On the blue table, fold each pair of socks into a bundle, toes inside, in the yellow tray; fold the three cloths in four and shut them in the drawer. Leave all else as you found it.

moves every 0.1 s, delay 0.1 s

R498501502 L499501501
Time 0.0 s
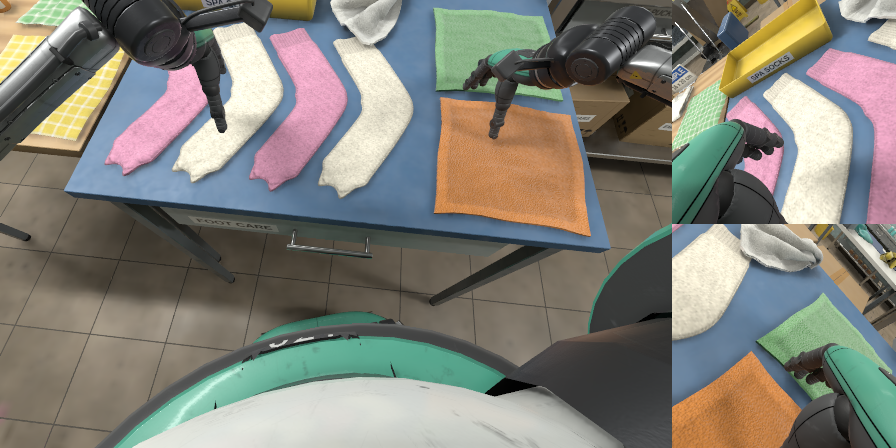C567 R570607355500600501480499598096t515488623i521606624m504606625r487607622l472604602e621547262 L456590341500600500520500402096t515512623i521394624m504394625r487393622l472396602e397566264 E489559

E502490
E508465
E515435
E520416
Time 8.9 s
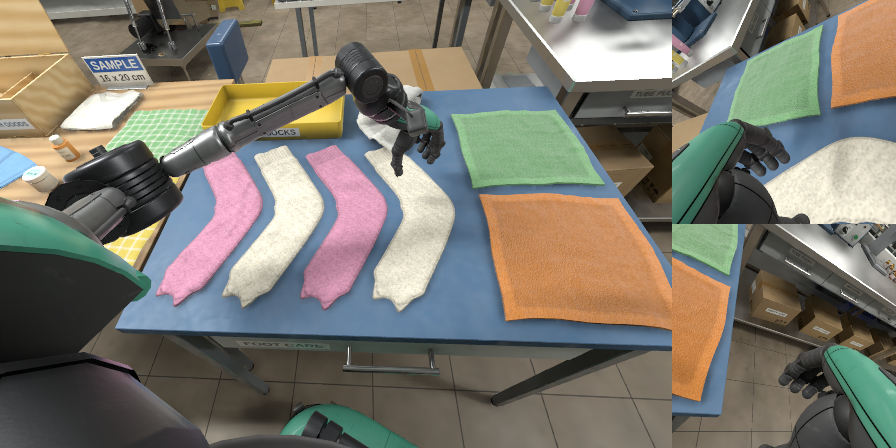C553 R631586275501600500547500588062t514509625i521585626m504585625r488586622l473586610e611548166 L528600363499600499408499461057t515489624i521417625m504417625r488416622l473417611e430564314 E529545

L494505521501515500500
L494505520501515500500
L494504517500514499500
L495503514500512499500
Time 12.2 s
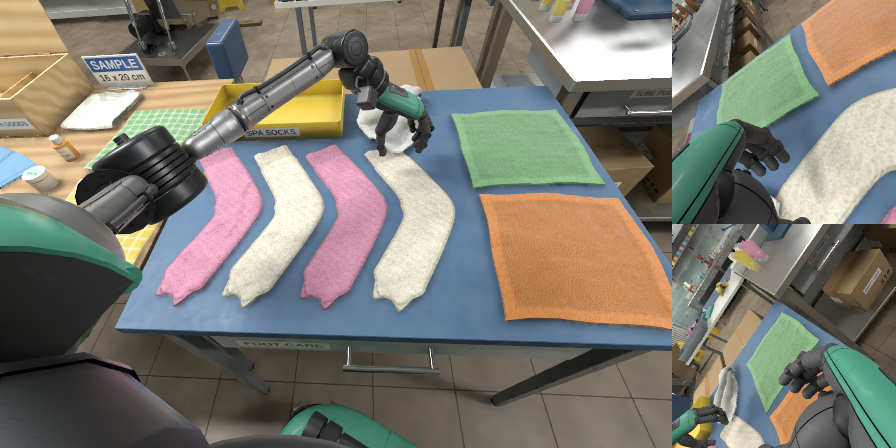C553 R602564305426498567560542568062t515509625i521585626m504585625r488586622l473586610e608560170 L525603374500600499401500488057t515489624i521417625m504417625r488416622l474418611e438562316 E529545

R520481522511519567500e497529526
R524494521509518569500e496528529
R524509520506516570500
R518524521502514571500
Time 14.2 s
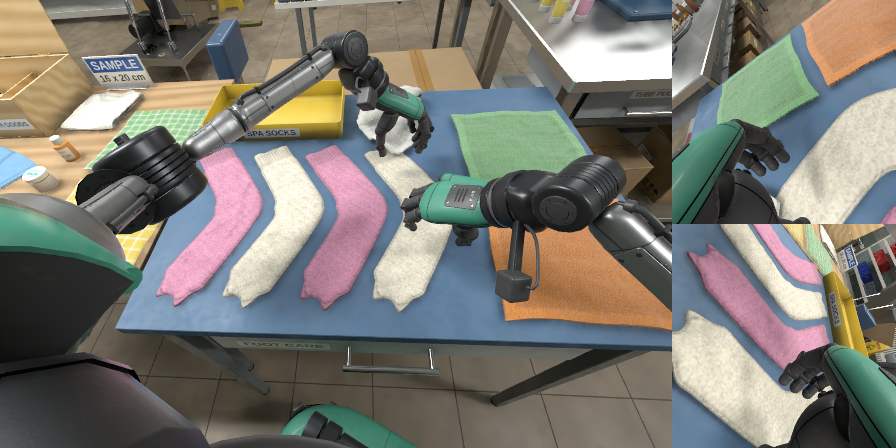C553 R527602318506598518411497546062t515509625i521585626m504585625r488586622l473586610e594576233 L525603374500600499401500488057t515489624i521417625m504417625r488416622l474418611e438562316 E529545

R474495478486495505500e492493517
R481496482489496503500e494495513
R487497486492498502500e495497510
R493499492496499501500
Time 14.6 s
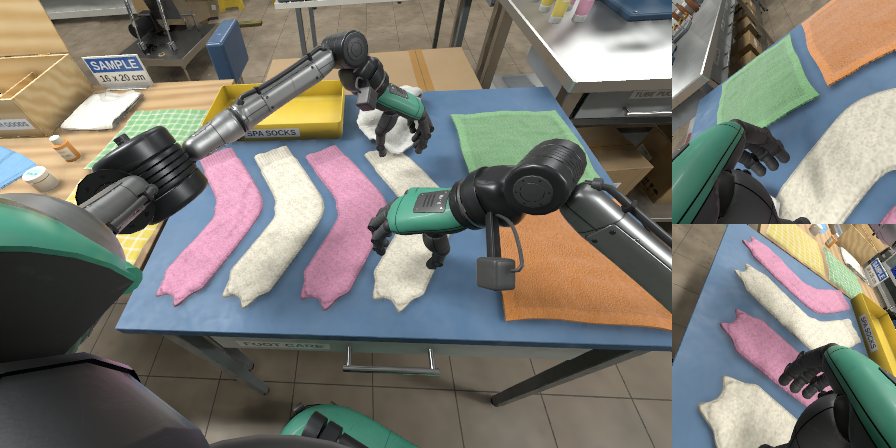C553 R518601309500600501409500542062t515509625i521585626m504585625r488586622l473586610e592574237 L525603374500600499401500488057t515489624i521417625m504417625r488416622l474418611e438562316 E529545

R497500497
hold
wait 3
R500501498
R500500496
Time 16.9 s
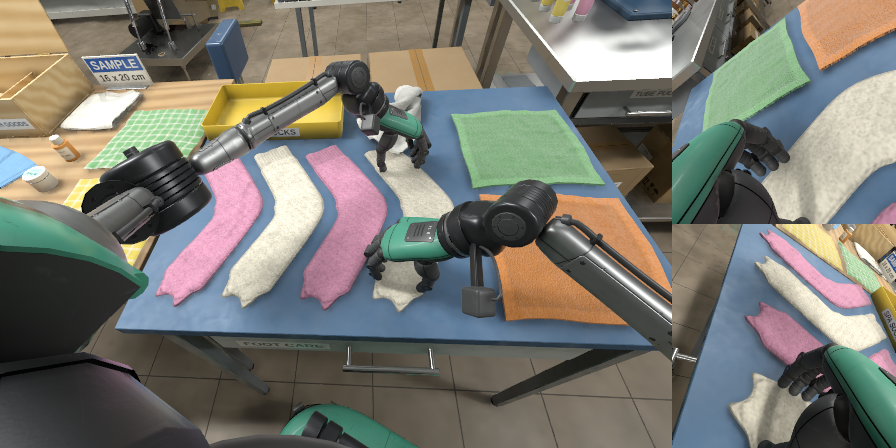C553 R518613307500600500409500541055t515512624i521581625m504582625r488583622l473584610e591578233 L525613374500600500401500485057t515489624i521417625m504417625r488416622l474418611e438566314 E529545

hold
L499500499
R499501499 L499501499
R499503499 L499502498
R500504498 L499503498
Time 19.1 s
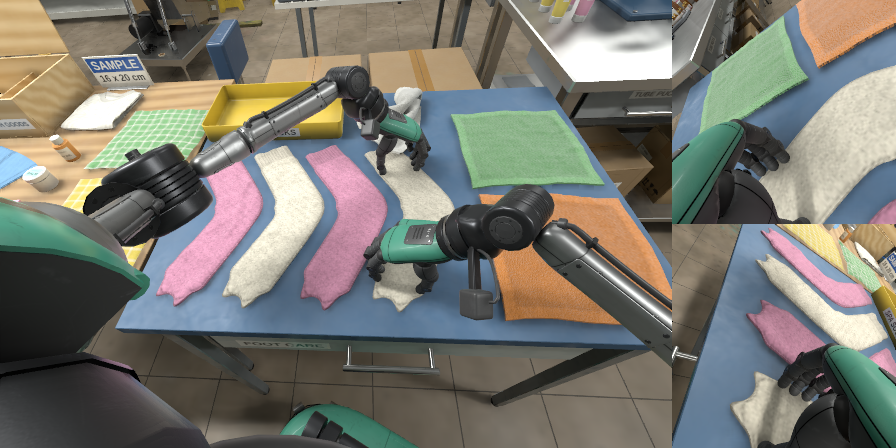C553 R518615308500600500409500541055t515511624i521581625m504582625r488582622l473584610e591579233 L525615374500600500401500485057t515489624i521418625m504417625r488416622l474418611e438567314 E529545

Rt500503500i500497500m500498501r500497500l500499500 Lt500497500i500503500m500502500r500503500l499494498
Rt500505500i500495500m500496501r500495500l500497500 Lt500495500i500505500m500505500r500505500l499497498
Ri500495500r500495500l500497500 Lt500495500r500505500l499497498
Rt500505500i500495500m500495500r500495500l500497500 Lt500495500i500505500m500505500r500505500
Rt500504500i500495500m500495500r500495500l500497500 Lt500496500i500505500m500504500r500505500l499497498
Rt500504500i500495500m500495500r500495500l500497500 Lt500496500i500505500m500504500r500505500l499497498
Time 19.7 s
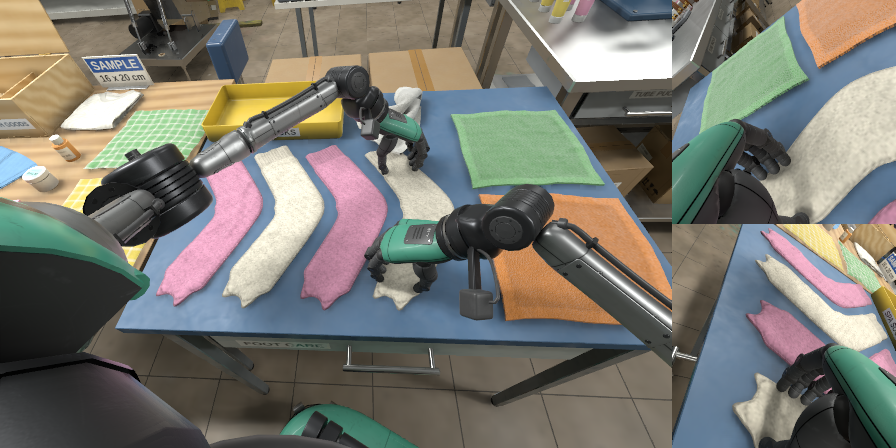C553 R518614308500600501409499541046t515516624i521575625m504577625r488576622l473580610e591579233 L526615374500600500401500485046t515484624i521422625m504423625r488423622l474418611e438567314 E529545

Rt500504500i500495500m500496500r500495500l500497500 Lt500496500i500505500m500504500r500505500l499492498
Rt500505500i500495500m500496500r500495500l500497500 Lt500496500i500505500m500504500r500505500
Rt500505500i500495500m500496501r500495500l500497500 Lt500496500i500505500m500504500r500505500
Rt500505500i500495500m500496501r500495500l500497500 Lt500496500i500505500m500504500r500505500
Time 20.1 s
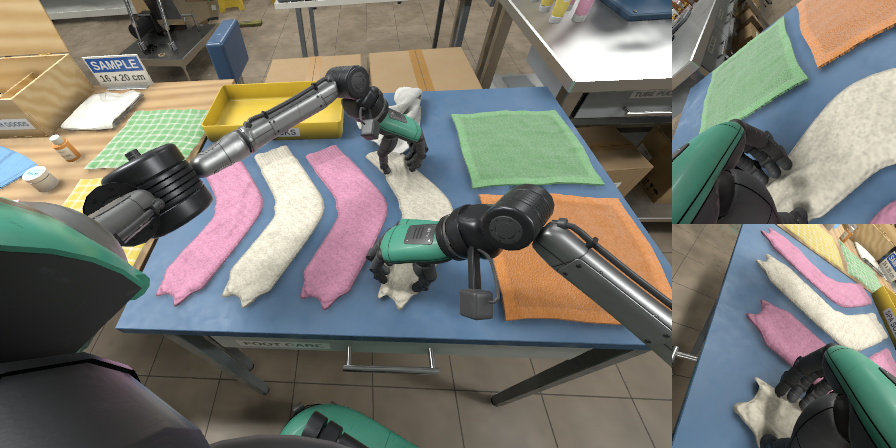C553 R518614308500600500409500541036t515519624i521569625m504571625r488569622l473576610e591579233 L526615374500600500401500485035t515479624i521429625m504429625r488430622l473410609e438567314 E529545

Rt500505500i500495500m500496500r500495500l500497500 Lt500496500i500505500m500504500r500505500
Rt500505500i500495500m500495500r500495500l500496500 Lt500496500i500505500m500504500r500505500
Rt500505500i500494500m500495500r500494500 Lt500496500i500505500m500504500r500505500
Rt500506500i500494500m500496500r500494500l500496500 Lt500496500i500505500m500504500r500505500
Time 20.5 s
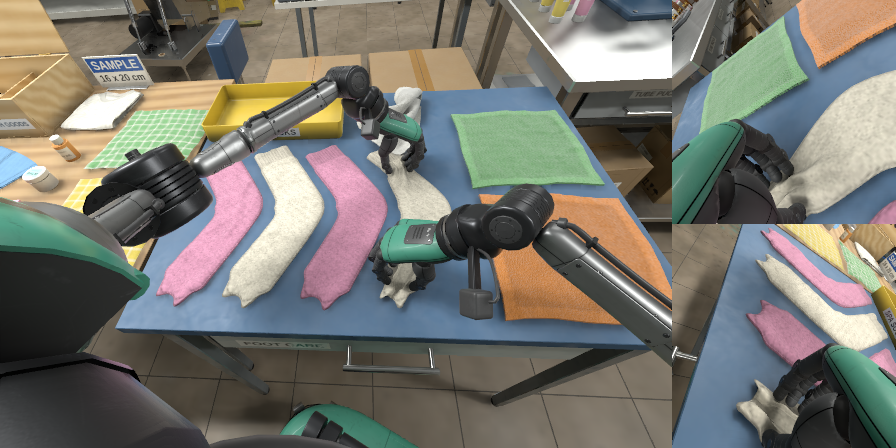C553 R518614308500600500409500541026t514523625i521564626m504565625r488563622l472572610e591579233 L526615374500600500401500485027t515475624i521434625m504433625r488436622l472410609e438567314 E529545

Rt501506500i500494500m500496500r500494500l500495500 Lt500496500i500505500m500504500r500505500
Rt501506500i500494500m500496501r500494500l500495500 Lt500496500i500505500m500504500r500505500
Rt501506500i500494500m500496501r500494500l500494500 Lt499496500i500505500m500504500r500505500
Rt500506500i500494500m500495500r500494500l500494500 Lt499496500i500505500m500504500r500505500
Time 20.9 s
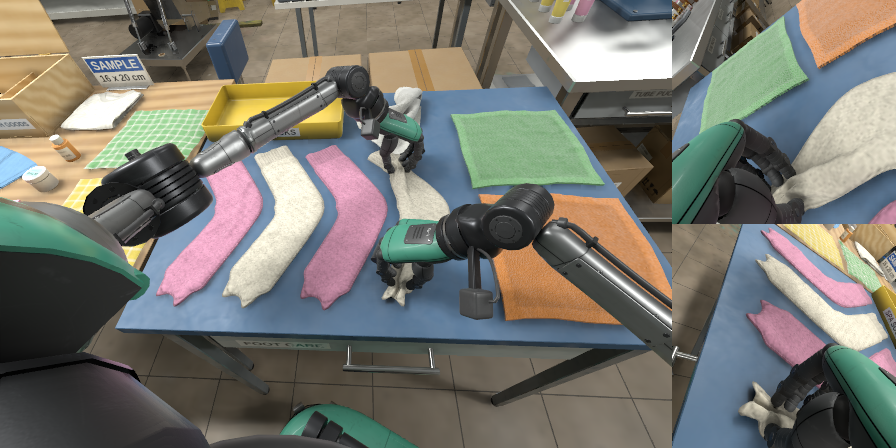C553 R518614308500600500409500541014t515529625i521556626m504560625r488556622l472566610e591579233 L526615374500600500401500485017t516471625i521440625m504438625r488442622l472410609e438567314 E529545

Rt500506500i500493499m500495500r500494499l500494500 Lt500495500i500505500m500504500r500506500
Rt500506500i500493499m500495500r500494499l500494500 Lt500495500i500505500m500504500r500506500
Rt500507499m500495500l500494500 Lt500495500i500505500m500504500r500506500
Rt500504499m500495500l500494499 Lt500494500i500506500m500504501r500505499
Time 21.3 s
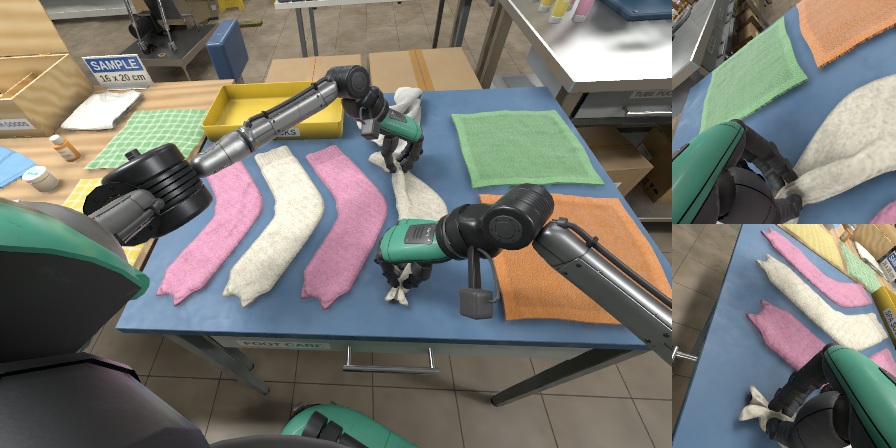C553 R518614308500600500409500541002t515534625i521549625m504553625r487548621l472557610e591579233 L526615374500600500401500485006t515466625i521446626m504444625r488449622l472410609e438567314 E529545

Rt500503499i500499500m500495500l501493499 Lt500493499i500506499m500505500
Rt500505499i500498500m500499500l501494500 Lt500492499i500507498m500505500
Rt502519494i499491497m500497498 Lt500496499i500503499m500506499r500501500
Rt504533486i498483492m501494496 Lm500506499
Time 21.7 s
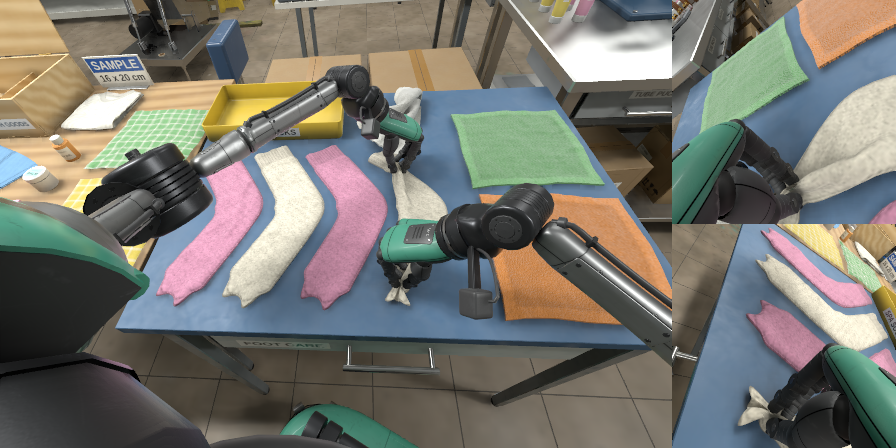C553 R518614308500600500409500541000t515534625i521549625m504550625r488547621l473550610e591579233 L526615374500600500401500485003t516466626i521447626m504448626r488452621l472410609e438567314 E529545

Rt505542478i497478489m501490494 Lt500486496i499507498m500503498
Lt502471489i498515494m500506496l500501500
L498503499500500500500t504459480i498522490m501509494
Ri497477488 Lt505456476i498524488m501511494l500502501
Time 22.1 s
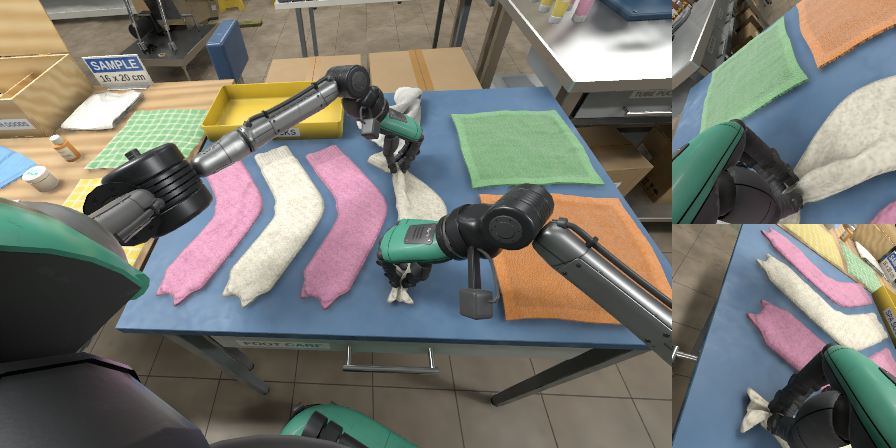C553 R518614308500600500409500541000t515537625i521550626m505551625r488547621l473549609e591579233 L525615374500600500401500485001t515464626i520447626m504449625r488453621l472411609e438567314 E529545

L499503499l500503501
Lt505457477
Li497524488l500501500
hold
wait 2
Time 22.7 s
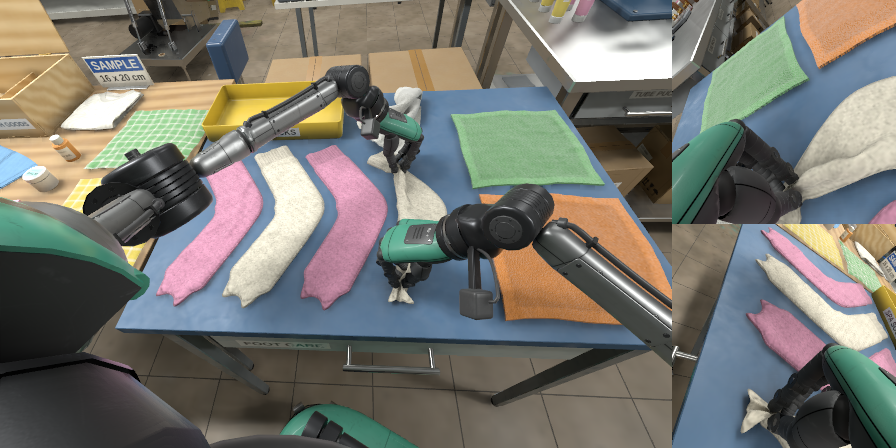C553 R518614308500600501409500541000t515537625i522550626m505551625r488547621l473549609e591579233 L526615374500600500401500485001t516464625i521447626m503449625r488453622l472413610e438567314 E529545

R499499498 L498498498l500501500
R499493498 L498492498e508494504
R498484499 L498483497
R497477499 L497476496
R494473499 L494472497l500501500
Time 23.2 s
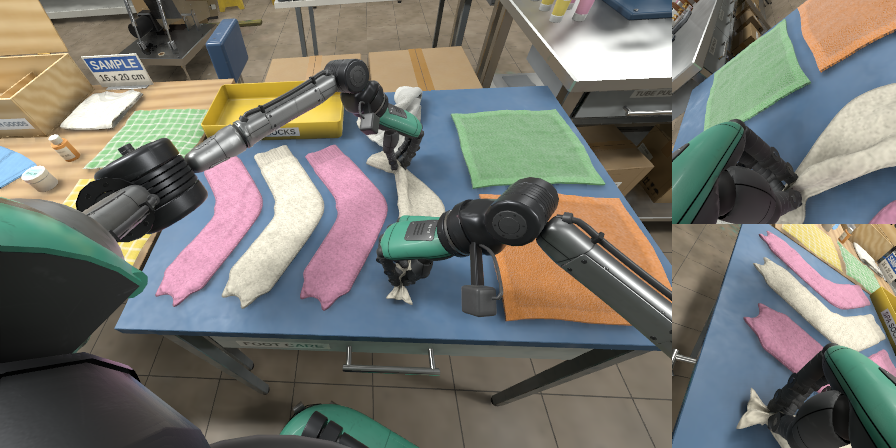C553 R517610307500600500409500541000t515538624i522550626m505551625r488547621l473549609e591577234 L525610373500600500401500485001t516463625i521446627m503449625r488453622l472414610e436564315 E529545

R492471499 L491470499
R488471500 L487471500
R483473500 L483474500
R479476500 L479476501
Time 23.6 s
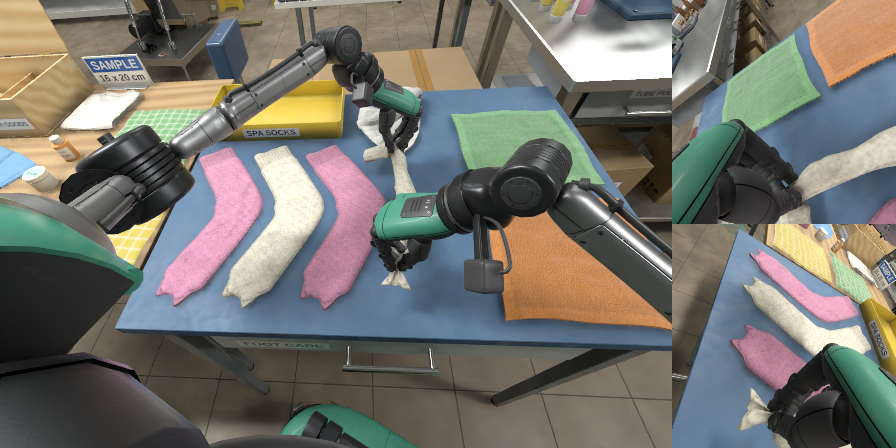C553 R513597308500600500409500541000t515538624i522550626m505551625r488547621l473549609e589573241 L521598373500600500401500485001t516463625i521446627m503449625r488453622l472415610e432560316 E529545

R476479500 L476478501
R473484500 L473483502
R471489500 L471488502
R470494500 L469494502
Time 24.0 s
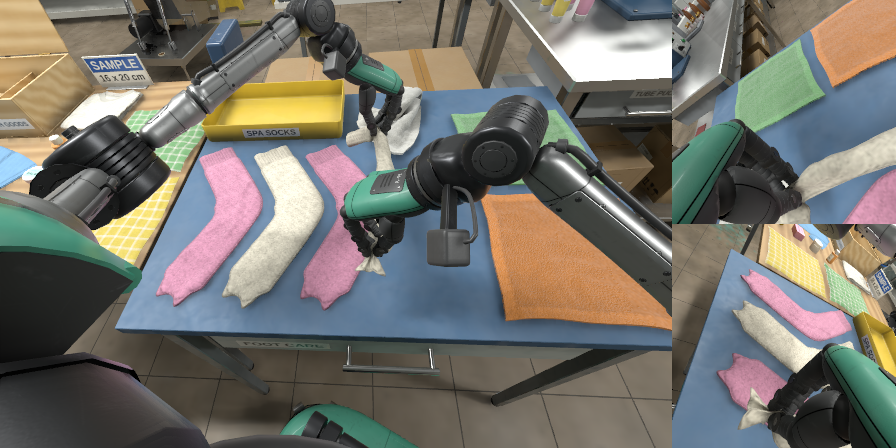C553 R501588308500600500409500541000t515538624i522550626m505551625r488547621l473549609e583571249 L509588375500600500401500485001t516463625i521446627m503449625r488453622l472415610e424557315 E529545

R469497501 L467497503
R469498501 L466499503e491495498
R469499500 L467499502e491494498
R469499500 L467500502
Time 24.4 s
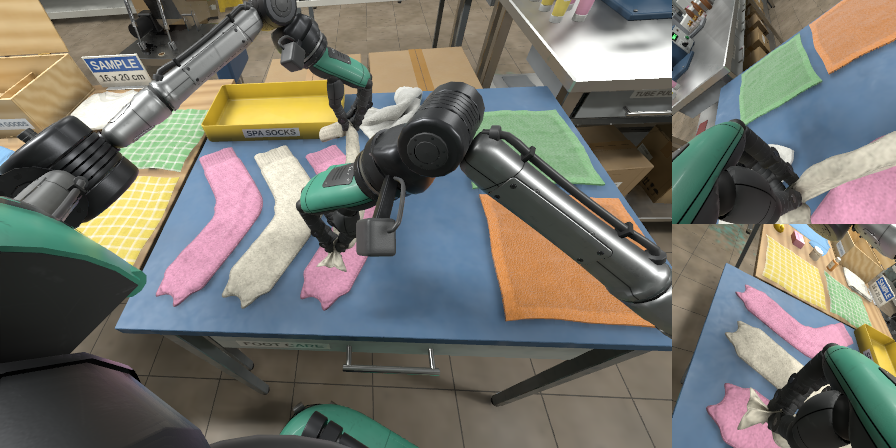C553 R490587309500600500409500541000t515538624i522550626m505551625r488547621l473549609e574569255 L497587376500600500401500485001t516463625i521446627m503449625r488453622l472415610e415554311 E529545

R470500500e481493512 L468500501
R473500500e487488512 L471500501
R478500499e492485511 L476500501
R484501499e495487509 L482501501
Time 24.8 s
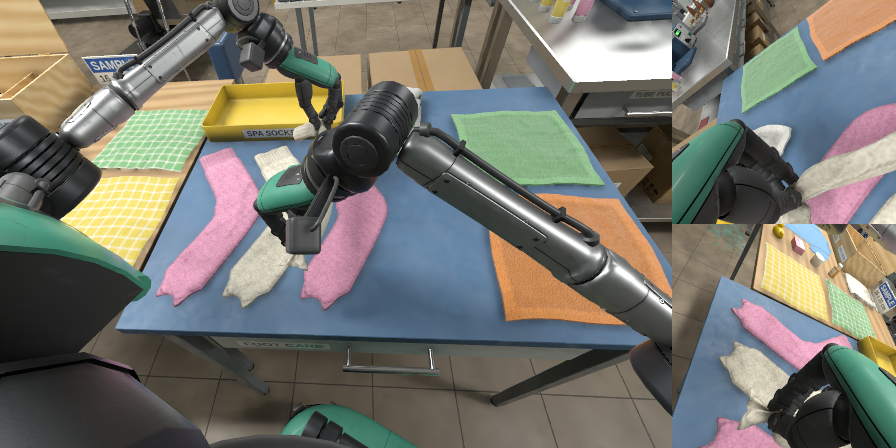C553 R478587310500600500409500541000t515538624i522550626m505551625r488547621l473549609e568565260 L485587377500600500401500485001t516463625i521446627m503449625r488453622l472415610e409552308 E529545

R490501500e497491506 L488500500
R495501499e499496503 L494501499
hold
hold
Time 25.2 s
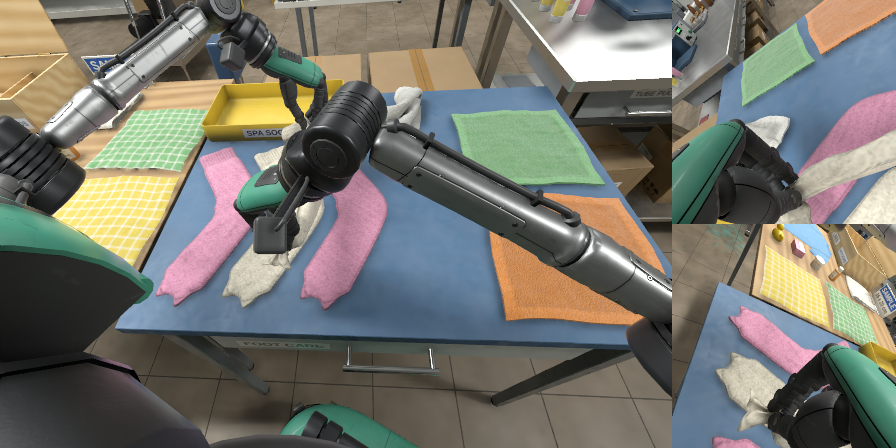C553 R474587310500600500409500541000t515538624i522550626m505551625r488547621l473549609e567562262 L480587378500600500401500485001t516463625i521446627m503449625r488453622l472415610e407551307 E529545

L499501498
hold
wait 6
R500503500 L500503500
R501507502e504496500 L501506502
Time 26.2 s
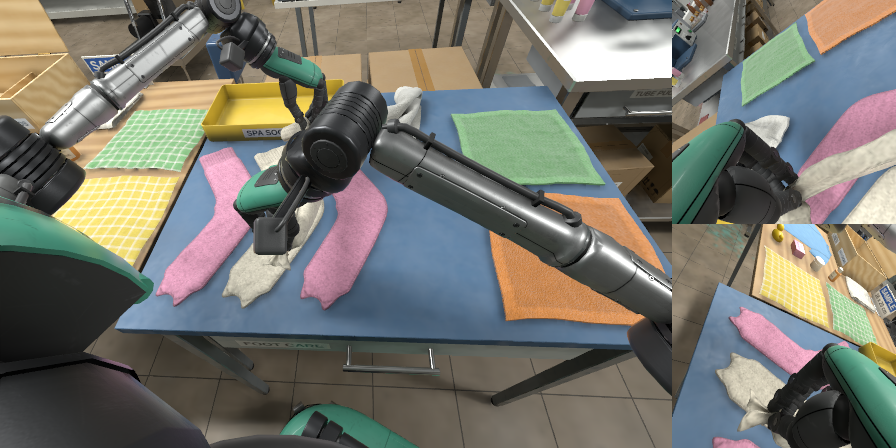C553 R474587310500600500409500541000t515538624i522550626m505551625r488547621l473549609e567562262 L480587378500600500401500485001t516463625i521446627m503449625r488453622l472415610e407552307 E529545

R503511503e507491501 L502511505
R504514505e508490502 L502514507
R502518504e506492502 L501517506
R499519503e503493502 L499519504
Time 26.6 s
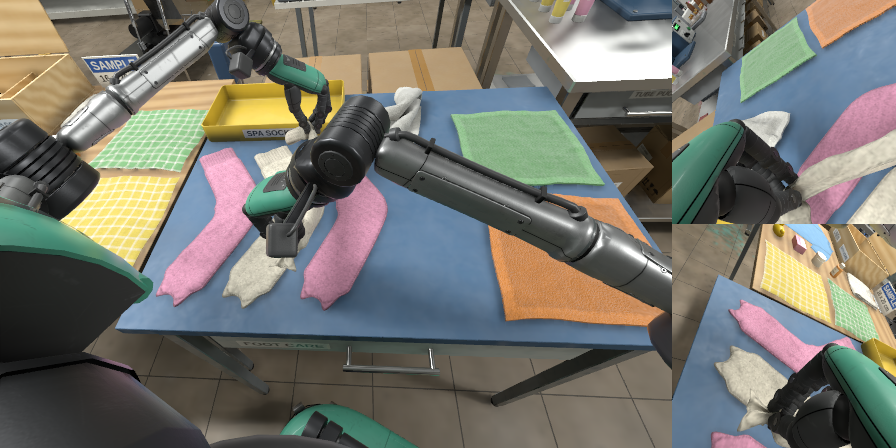C553 R475594312500600500409500541000t515538624i522550626m505551625r488547621l473549609e570558262 L481594381500600500401500485001t516463625i521446627m503449625r488453622l472415610e410554309 E529545

R494518501e497498501 L494519502
R489518500 L488518500
R485517499 L484516500
R484515499 L483515500
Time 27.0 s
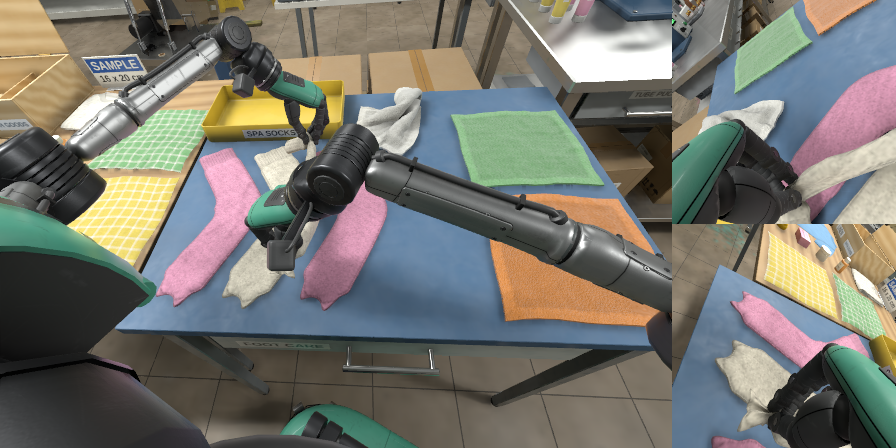C553 R472600313500600500409500541000t515538624i522550626m505551625r488547621l473549609e567559263 L478601382500600500401500485001t516463625i521446627m503449625r488453622l472415610e410556308 E529545

R483514499 L482513500
R484514500 L482513499
R484513498 L482514497
R484513497 L482514496
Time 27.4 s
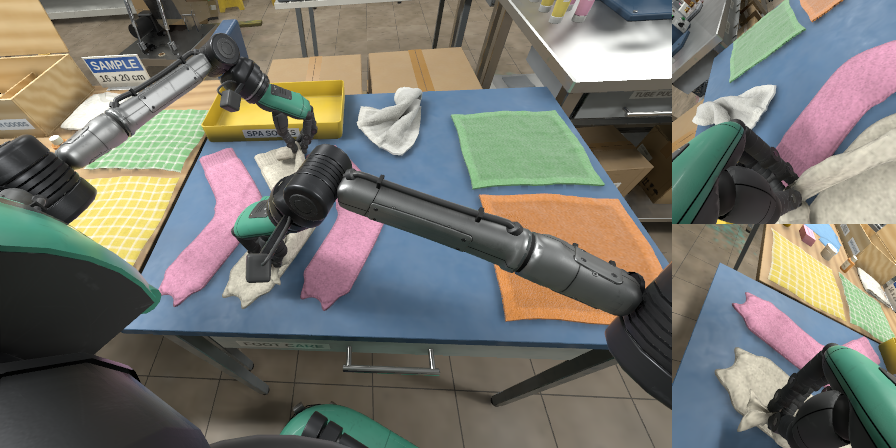C553 R464607313500600500409500541000t515538624i522550626m505551625r488547621l473549609e561561264 L470607383500600500401500485001t516463625i521446627m503449625r488453622l472415610e407556305 E529545

R484513495 L483513495
R484512494 L483512493
R486511494 L484511493
R488509494 L487509493
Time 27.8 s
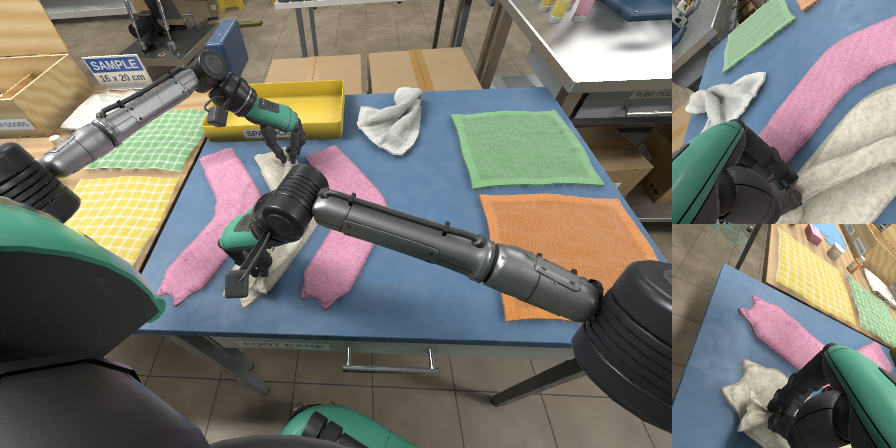C553 R458611312500600500409500541000t515538624i522550626m505551625r488547621l473549609e555563264 L463612381500600500401500485001t516463625i521446627m503449625r488453622l472415610e403556302 E529545

R491506495 L490506494
R494504496 L493504495
L496502496
hold
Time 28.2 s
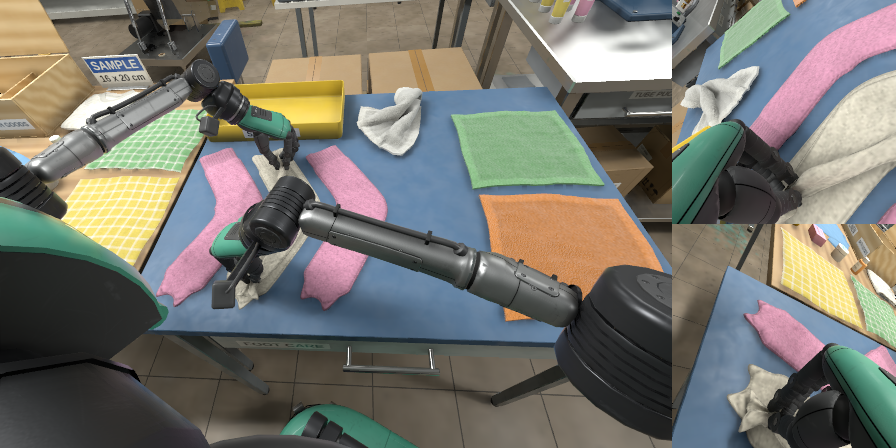C553 R455613311500600500409500541000t515538624i522550626m505551625r488547621l473549609e553564264 L461613380500600500401500485001t516463625i521446627m503449625r488453622l472415610e401555301 E529545

hold
hold
R498502498t504533483i497481491m500493496r499503501l498503501 L497502498t504463481i498521491m502507496r499497501
R497502498t501509495i499502499m499510500r499516503l496512503 L496502498t501487494i500500498m501490500r498484502l500499500
R496502497t500479501i500526501m499526501r498533502l498531501 L496502498t499518499i500477500m500475501r499468501l500497500
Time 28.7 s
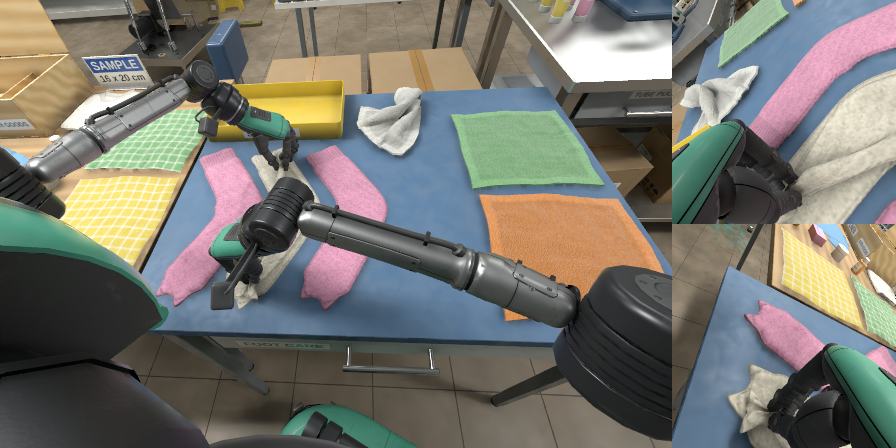C553 R455613311500600500409500541000t514540623i522552626m505554625r487552623l471554611e552564264 L460613380500600500401500485002t516462625i521445627m504446626r487448623l472415610e401555301 E529545

R497502497t501467502i500532500m499527501r500533499l501533499 L496502498t499530499i500469499m500473500r500470500
Rt501467501i499525499m500519500r502521498 Lt499534500i499476498m500480499
Rt500485499i499514498m500513499r502509498l502510498 Lt500517500i500487499m500487499r501489498
Rm500507499l502503499 Lt500504500i500496500m500494500
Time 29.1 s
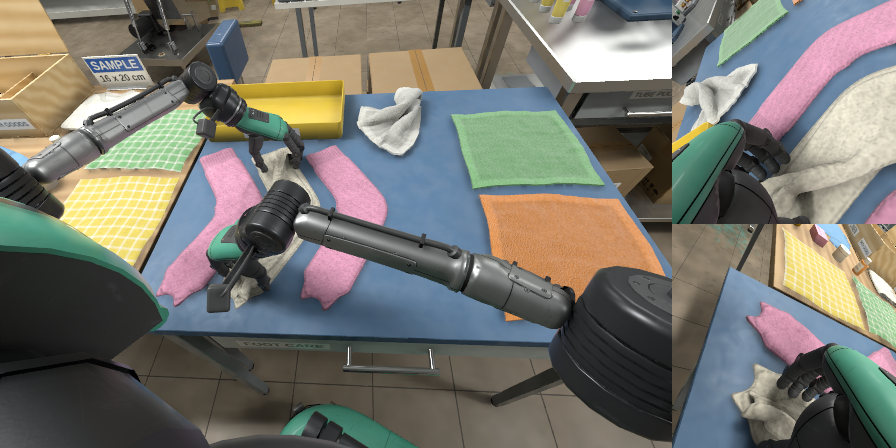C553 R454613310500600500409500541061t515508624i521584625m504584626r488585622l472587610e552564264 L460614380500600500401500485063t515493624i521415625m504416625r487416622l472412610e401555301 E529545

Ri500503500l501503499 Lr501497499
hold
hold
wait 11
R499493498 L499494498t500506500i500494500m500494500r500494500l500494498
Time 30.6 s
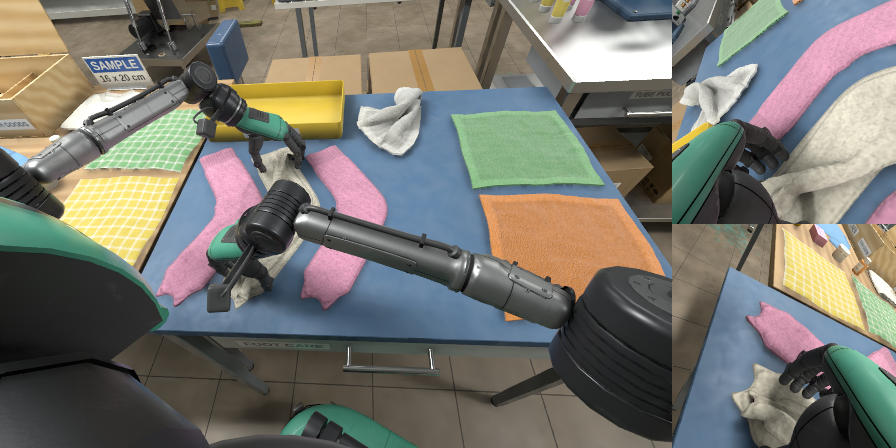C553 R454613310500600500409500541063t515507624i521586625m504586625r488586622l472590609e552564264 L460614380500600500401500485063t515492624i521414626m504414626r488414621l472412610e401555301 E529545

R499485498 L499486498t500512500i500489500m500488500r500488500l500490496
R499475499 L498477498t500512500i500489500m500488500r500489500l500490496
R502470498e505484507 L498472497r500493500
R511469497e516476508 L497472494500500500500
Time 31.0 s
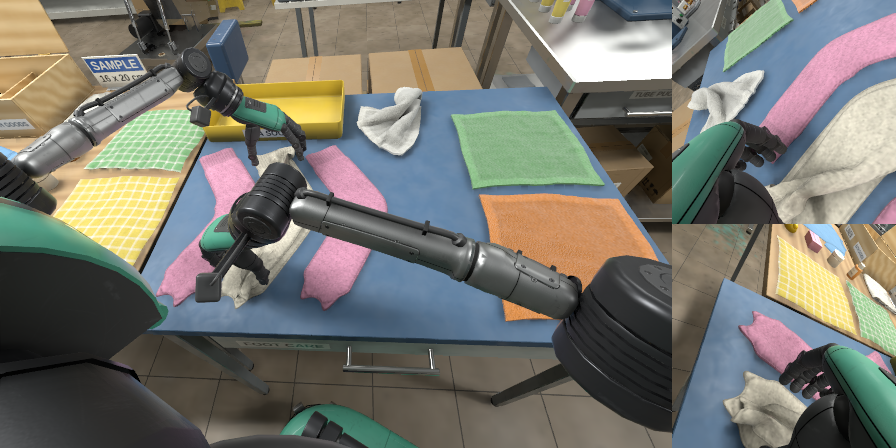C553 R455602310499600500409499541063t515507624i521586625m504586625r488586622l472590609e553560266 L460603379500600500401500485088t515505624i521402626m504401626r488401622l472402606e400552300 E529545

R523472497e526476505 L496476490500501500500
R534479496e535477500 L495482487500502500500
R540486495e539483495 L494489485500503500500
R542491496e539492490 L493494483500503500500
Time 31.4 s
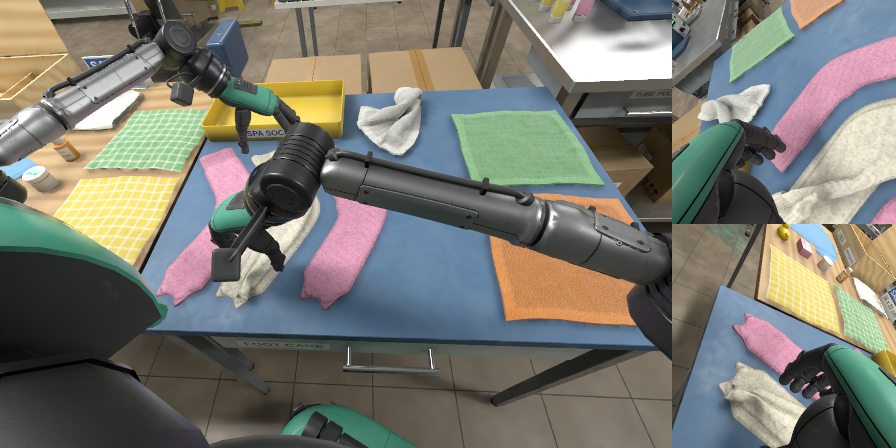C553 R467594309499600501409499541063t515507624i521586625m504586625r488586622l472590609e567550266 L458597375500600500401500488089t515505624i521402626m504401626r488401622l472401605e396547298 E529545

R543494496 L493495482500502500500
R543497495 L493496480500502500500
R543499494 L493497478500503499500
R543501494 L493498475500503499500
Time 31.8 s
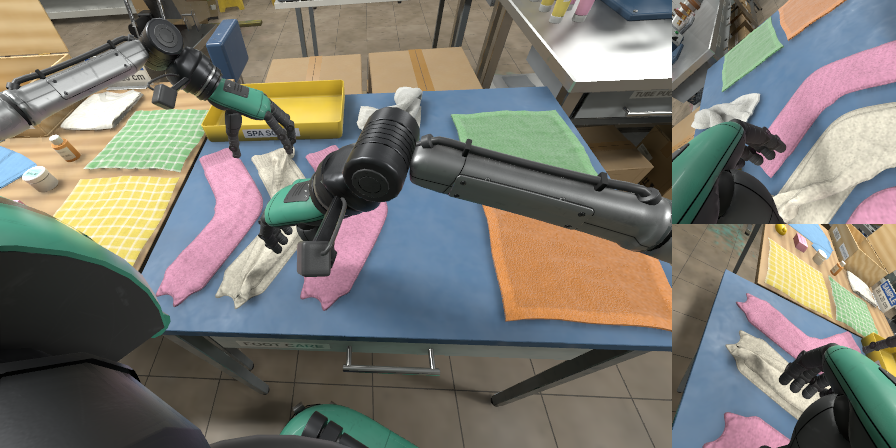C553 R486592308499600501409499541063t515507624i521586625m504586625r488586622l472590609e583549259 L456594368500600500400500492089t515505624i521402626m504401626r488401622l472401605e390539293 E529545

R543501495e529508478 L492498472500503500500
R543501495 L493499468500503500500
R543502495 L493499466500504500500
R543502495 L494499464499504500500
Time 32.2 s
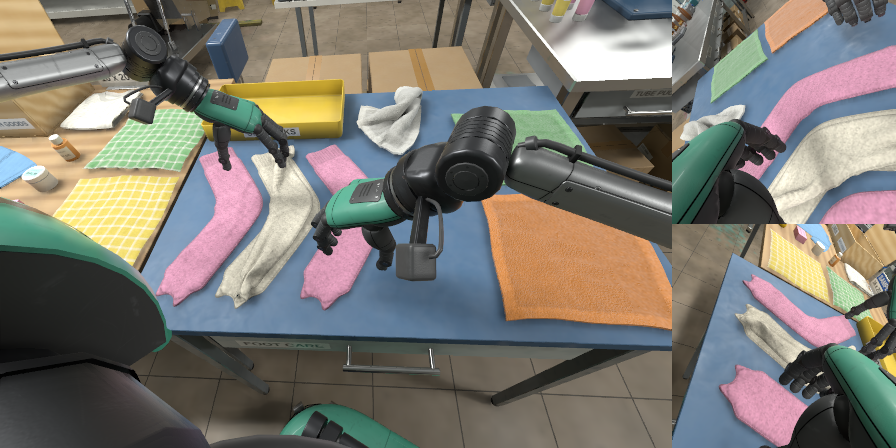C553 R507592306499600501409499541063t515507624i521586625m504586625r488586622l472590609e596551249 L453593354499600500400499497089t515505624i521402626m504401626r488401622l472401605e386523287 E529545

R542502495 L495499463499504499500e497485490
R537502495 L495499465500503499500e497489490
R530503496 L495500469500503500500e498492492
R522503497 L496501476e500497498
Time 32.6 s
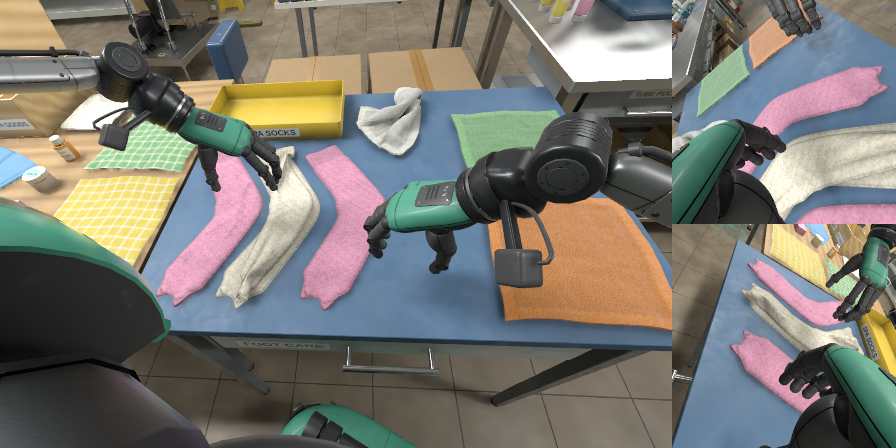C553 R522593305500600501409499541063t515507624i521586625m504586625r488586622l472590609e605551238 L452593341500600500400500501089t515505624i521402626m504401626r488401622l472401605e384512279 E529545

R515503498 L498501484499502500500e501502503
R507501498 L498500491
hold
hold
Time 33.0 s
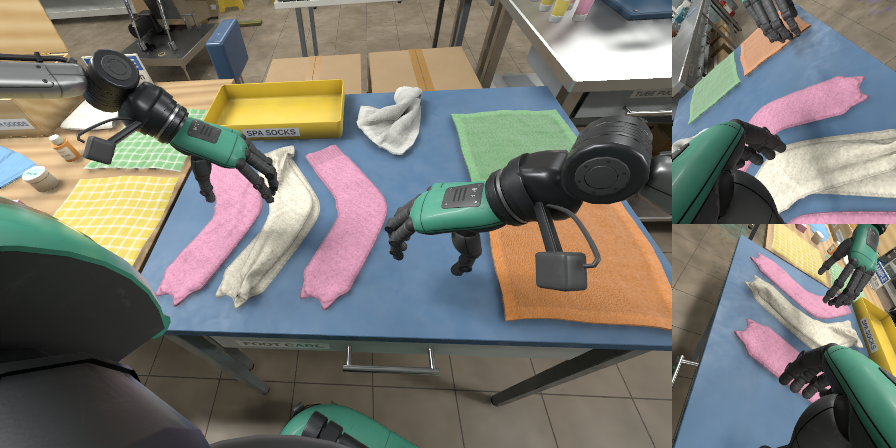C553 R525593304500600500409500541063t515507624i521586625m504586625r488586622l472590609e607551235 L452593338500600500400500502089t515505624i521402626m504401626r488401622l472401605e384510276 E529545

hold
L499501493t500498500i500501500m500502500r500503500l500502501
L499501487500499500500t500495500i500503500m500504500r500505500l500504502
L498502480501498500500m500504500r500505500
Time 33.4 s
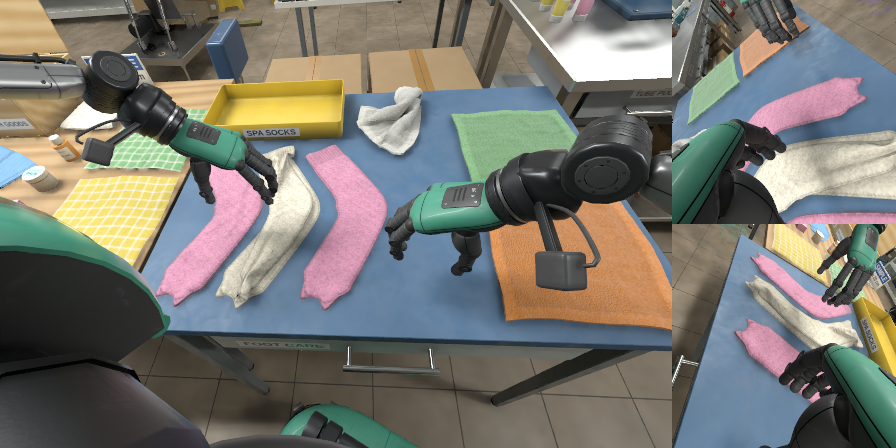C553 R525593304500600500409500541063t515507624i521586625m504586625r488586622l472590609e606551235 L452593335500600500400500501083t515502625i521404626m504404626r488405622l472404607e384508275 E529545

L498503474501498500500t500496500i500503500m500504500r500504500l501503501
L499506470500498500500t500497500i500503500m500504500
L499508469500498500500
L498511469t500498500i500499500m500500499
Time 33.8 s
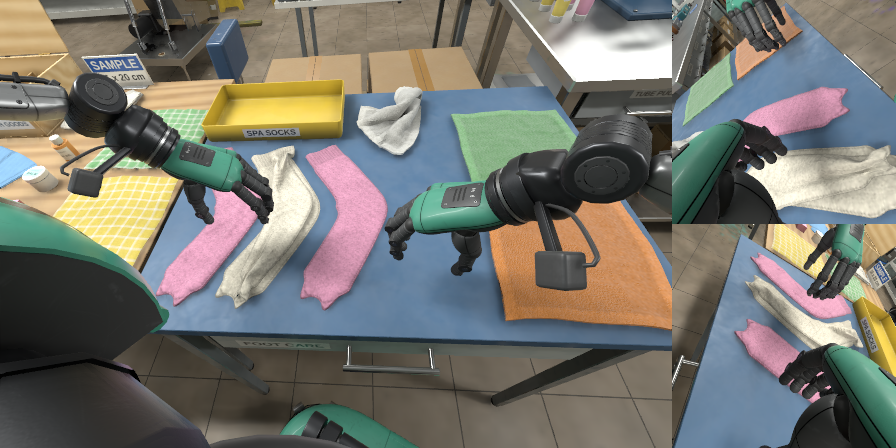C553 R525593304500600500409500541063t515507624i521586625m504586625r488586622l472590609e606551235 L452596323500600500400500498076t515498625i521407626m504408626r488407622l473406607e384503267 E529545

L498513469500499500500t500490500i500503500m500502499
L498516470t500501500i500499500m500501500
L498519473t500494500i500503500m500502500
L497523477t500505500i500500499m500499501l500501501
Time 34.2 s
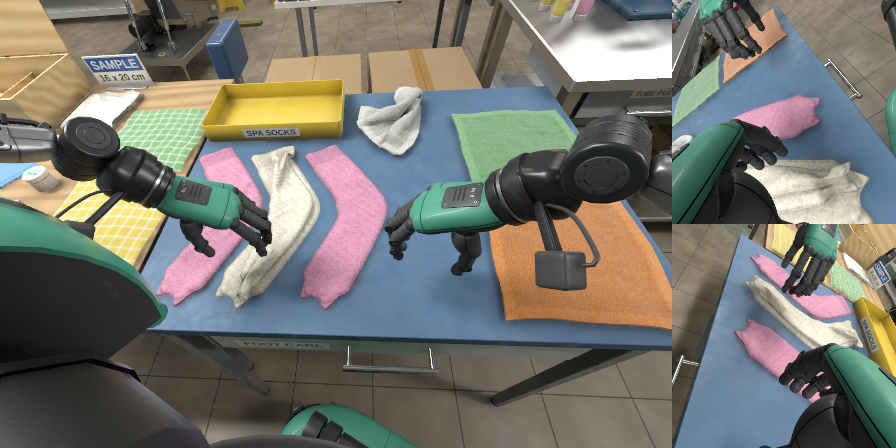C553 R525593304500600500409500541063t515507624i521586625m504586625r488586622l472590609e606551236 L452602313500600501400500497071t515495625i521408626m504409625r488407622l473406607e384501263 E529545

L497526481m500499500e501509520
L498526489l499500500
R500501499 L498523495
L498518498l500499500
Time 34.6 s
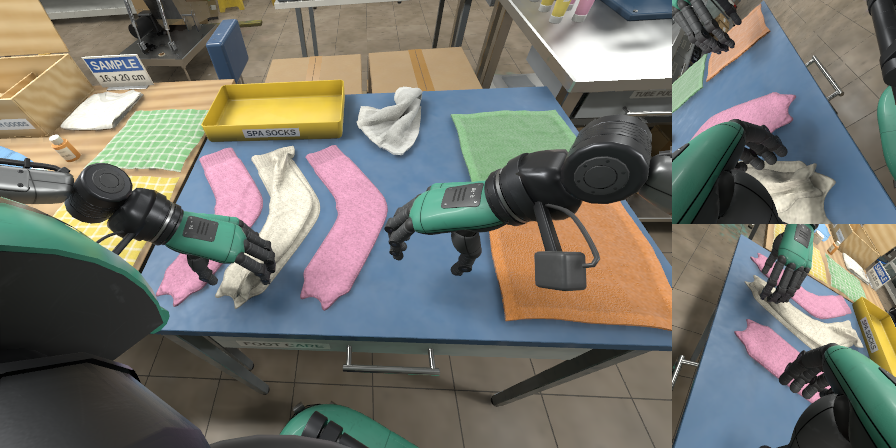C553 R525593304500600500409500541063t515507624i521586625m504586625r488586622l472590609e606551235 L452613308500600500400500497075t515498625i521408625m504408625r488407622l472407608e383504268 E529545

L498512499500500500500l501500500
L498506498
hold
L497503499m500499501
